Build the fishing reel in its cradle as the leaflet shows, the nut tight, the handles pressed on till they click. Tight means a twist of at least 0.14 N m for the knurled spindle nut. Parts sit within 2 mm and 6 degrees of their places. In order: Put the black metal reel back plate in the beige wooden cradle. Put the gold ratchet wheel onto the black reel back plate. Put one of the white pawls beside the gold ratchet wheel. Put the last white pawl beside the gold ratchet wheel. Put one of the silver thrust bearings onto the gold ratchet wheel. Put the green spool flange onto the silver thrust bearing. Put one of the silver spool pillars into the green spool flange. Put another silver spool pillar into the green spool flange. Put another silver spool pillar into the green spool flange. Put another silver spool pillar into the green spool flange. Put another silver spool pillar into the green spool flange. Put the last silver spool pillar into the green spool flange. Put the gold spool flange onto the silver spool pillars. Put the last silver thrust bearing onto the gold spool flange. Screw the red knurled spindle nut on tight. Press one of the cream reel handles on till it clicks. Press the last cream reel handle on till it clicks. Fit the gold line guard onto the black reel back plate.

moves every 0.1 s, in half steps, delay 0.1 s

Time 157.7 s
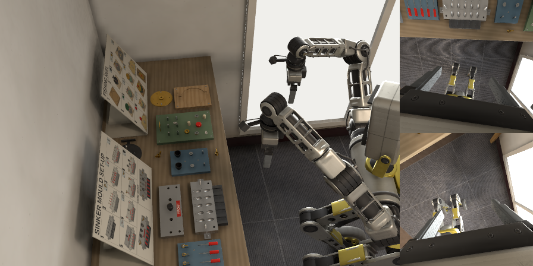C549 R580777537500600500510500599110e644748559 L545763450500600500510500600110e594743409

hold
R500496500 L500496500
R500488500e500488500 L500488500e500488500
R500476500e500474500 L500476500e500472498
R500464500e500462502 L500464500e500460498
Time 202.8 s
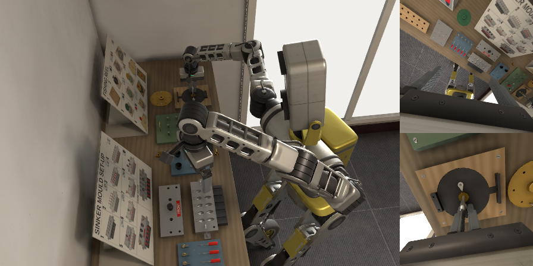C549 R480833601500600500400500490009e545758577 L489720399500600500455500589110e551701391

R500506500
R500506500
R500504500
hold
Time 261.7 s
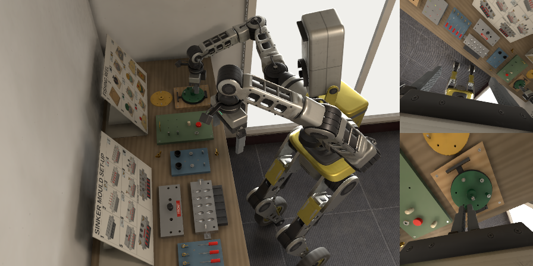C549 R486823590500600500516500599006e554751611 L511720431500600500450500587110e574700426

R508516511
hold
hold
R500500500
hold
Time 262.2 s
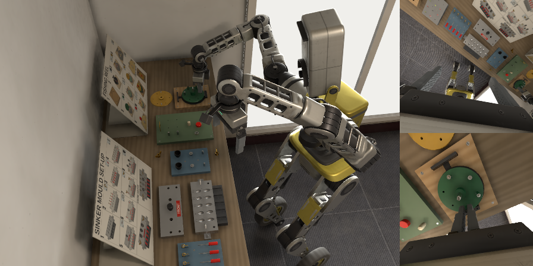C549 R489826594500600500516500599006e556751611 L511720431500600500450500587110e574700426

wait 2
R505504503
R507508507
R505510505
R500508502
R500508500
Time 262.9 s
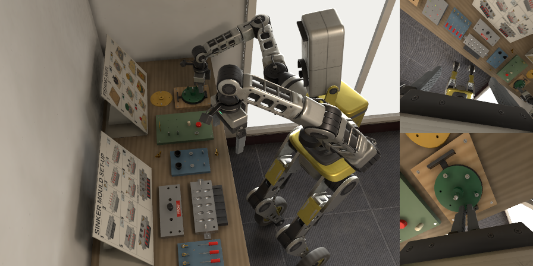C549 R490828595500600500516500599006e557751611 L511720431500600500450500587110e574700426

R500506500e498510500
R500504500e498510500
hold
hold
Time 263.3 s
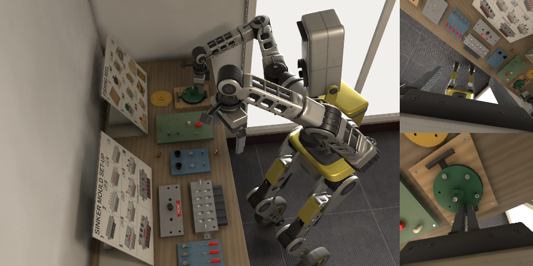C549 R490829595500600500516500599006e557752611 L511720431500600500450500587110e574700426

hold
R500500500500500500510
hold
hold
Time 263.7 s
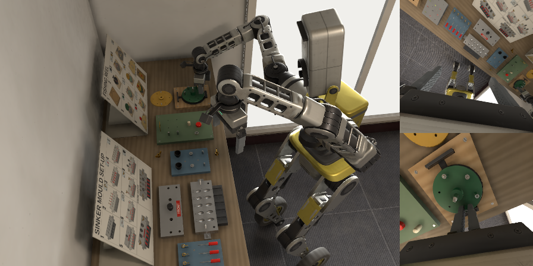C549 R490829595500600500516500599017e557752611 L511720431500600500450500587110e574700426

hold
R500490500
R500474500
R500458498
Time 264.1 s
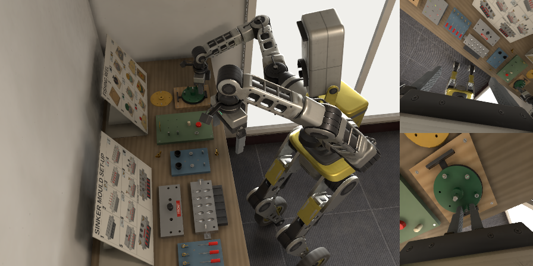C549 R490827595500600500516500599016e557752611 L511720431500600500450500587110e574700426

R499446494
R491448479
R479464450
R467482426
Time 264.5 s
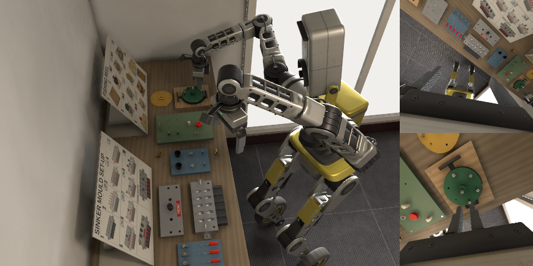C549 R489817592500600500516500599016e558750611 L511720431500600500450500587110e574700426

R461494411
R458500405e423520485
R458502403e418524477
R458506401
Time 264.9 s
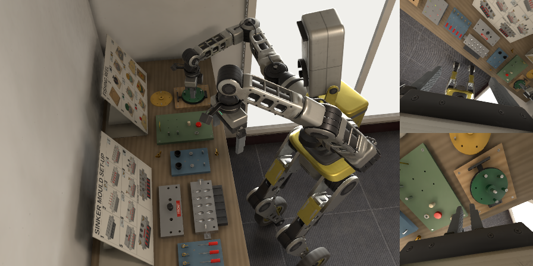C549 R480816572500600501516499599016e544753609 L511720431500600500450500587110e574700426

R458510401
R458514403
R458518405
R461524409
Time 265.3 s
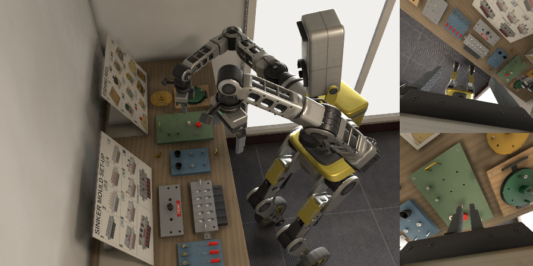C549 R471818551500600501516499599016e526757601 L511720431500600500450500587110e574700427

R463532412
R472536433498500500500
R484534462
R492524485
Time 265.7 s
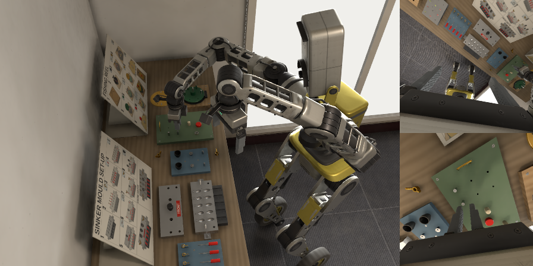C549 R464825534501600500516500599016e511762590 L511720431500600500450500587110e574700427

R497512496
hold
hold
hold
hold
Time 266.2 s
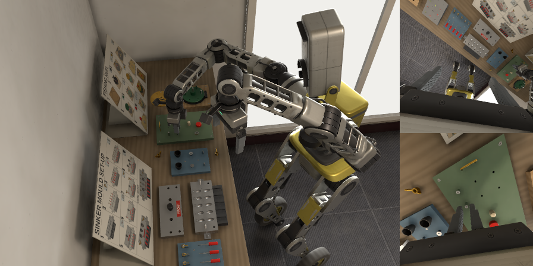C549 R464827533500600500516500599016e510763588 L511720431500600500450500587110e574700427

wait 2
R500504500
R500510500
R500516500
R500518500
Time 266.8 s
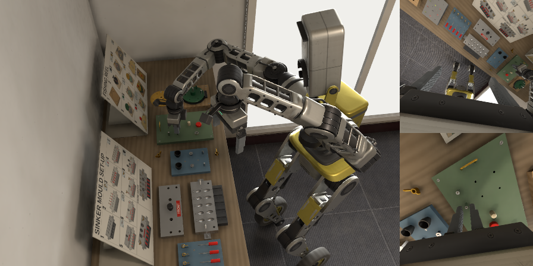C549 R464829533500600500516500599016e510763588 L511720431500600500450500587110e574700427

R500518500
R500516498
hold
R500502500
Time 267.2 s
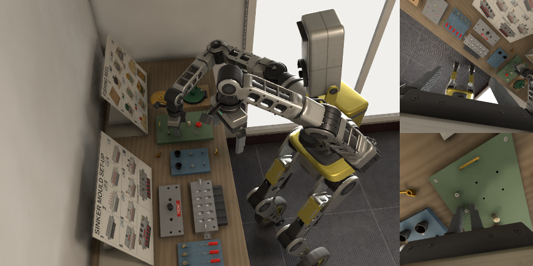C549 R464832533500600500516500599016e510764587 L511720431500600500450500587110e574700427

R500500500500500500484
hold
hold
hold
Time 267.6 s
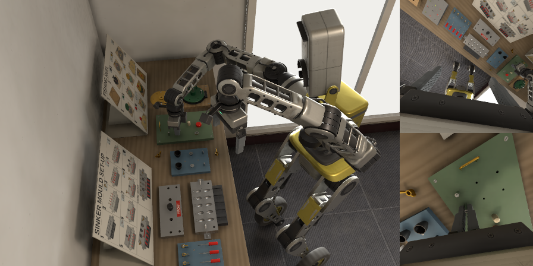C549 R464832533500600500516500599006e510764587 L511720431500600500450500587110e574700427

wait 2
R500494500
R500488500
R501478504
R504470514
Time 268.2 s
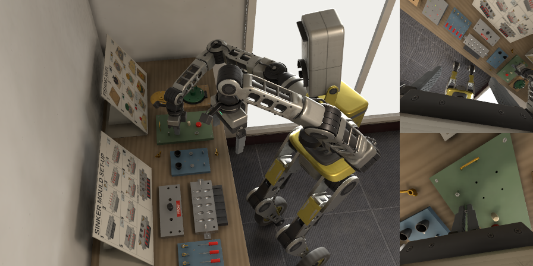C549 R464831533500600500516500599006e510764588 L511720431500600500450500587110e574700427

R510466539
R515468565
R518474582
R521480592
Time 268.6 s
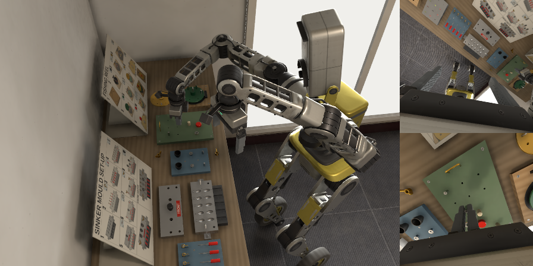C549 R466824543500600500516500599006e515761593 L511720431500600500450500587110e574700426

R522486596
R522492596
R522498596
R521504594e557490528
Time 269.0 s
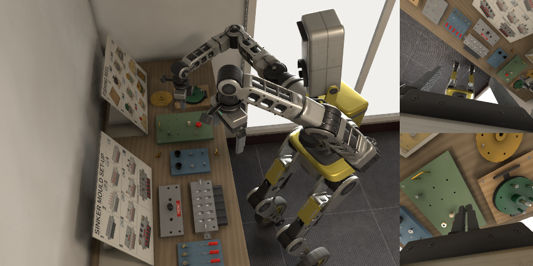C549 R471821564500600500516500599006e529756603 L511720431500600500450500587110e574700426

R521510588
R517516578
R512522553
R506524525
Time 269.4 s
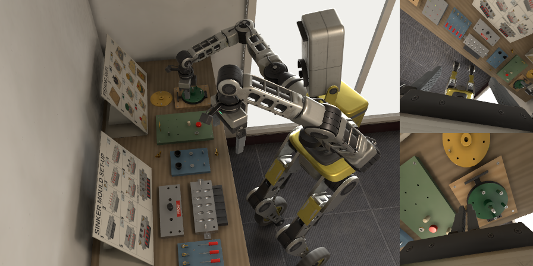C549 R475824582500600500516500599006e540754607 L511720431500600500450500587110e574700427

R501514508
R500504502
hold
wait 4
R505506503
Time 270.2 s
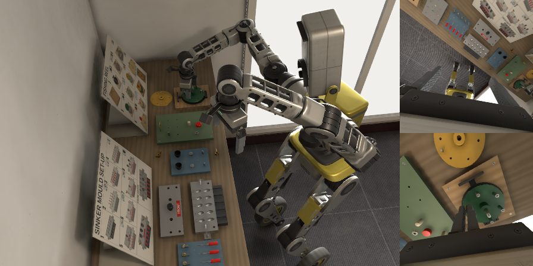C549 R475826584500600500516500599006e541753608 L511720431500600500450500587110e574700427

R507510505
R505510503
R502508502
R500508500
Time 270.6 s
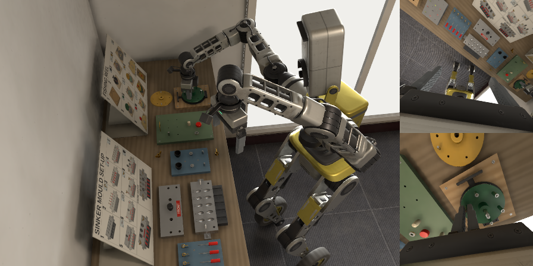C549 R476828585500600500516500599006e541753608 L511720431500600500450500587110e574700427

R500506500
hold
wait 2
R500500500500500500510
hold
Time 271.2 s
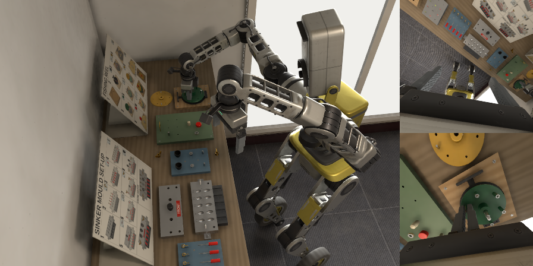C549 R476829585500600500516500599006e541753608 L511720431500600500450500587110e574700427

hold
hold
R500492500
R500476500
R497458496
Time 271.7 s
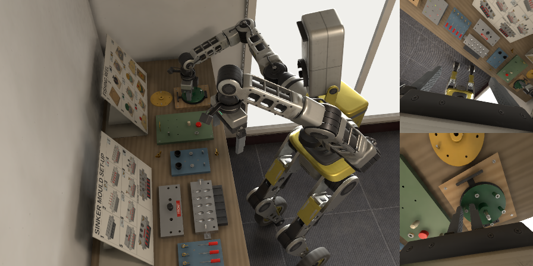C549 R476828585500600500516500599016e541753608 L511720431500600500450500587110e574700427

R494446489
R487450467
R473464439
R464480416
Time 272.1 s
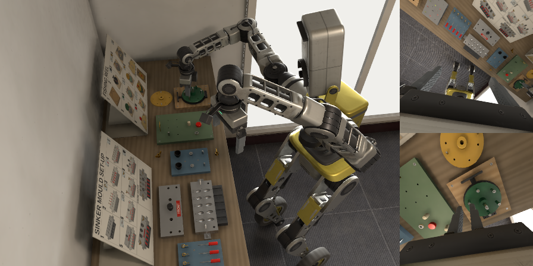C549 R475818581500600500516500599016e541753608 L511720431500600500450500587110e574700427

R458492407
R458500405
R458508405
R460516405
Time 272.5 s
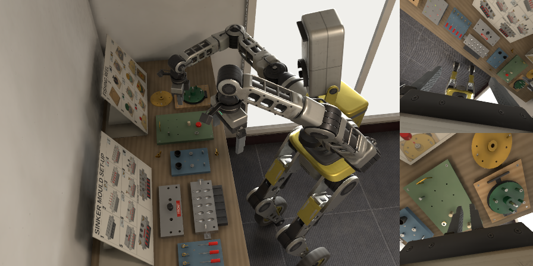C549 R466816562500600500516500599016e527756601 L511720431500600500450500587110e574700427

R460520405
R461526411
R464534416e443516441
R473538437
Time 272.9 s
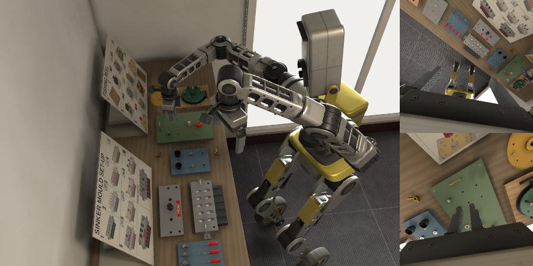C549 R458820542501600500516500599016e511762590 L511720431500600500450500587110e574700427

R485534464
R494526487
R497510496
hold
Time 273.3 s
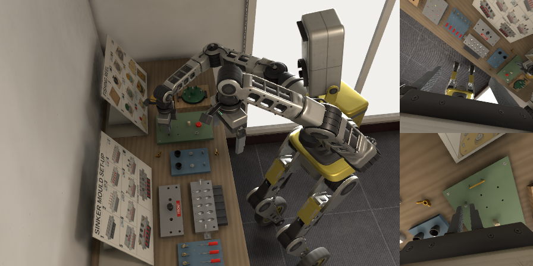C549 R454827532501600500516500599016e505764582 L511720431500600500450500587110e575700426

hold
hold
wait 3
R500506500
R500510500
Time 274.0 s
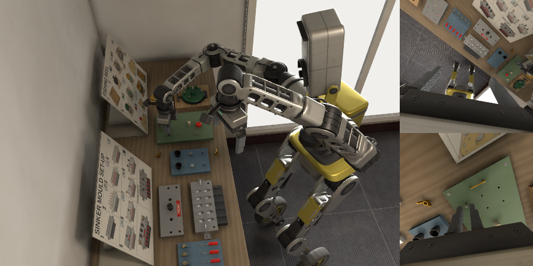C549 R454827532500600500516500599016e505764582 L511720431500600500450500587110e575700426

R500516500
R500518500
R500518500
R500516500
